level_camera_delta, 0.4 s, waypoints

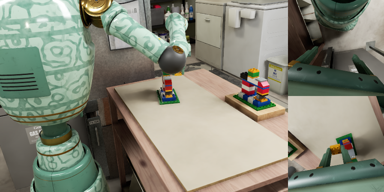R 121 401 1122, 1 100 -1, -100 1 8, 31. L -420 608 1182, 0 100 0, -100 0 7, 110. Base. Camera 1321, -3 41 91, 100 8 0

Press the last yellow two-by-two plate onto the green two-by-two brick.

R460487583500488501490 L500500500 B500500500
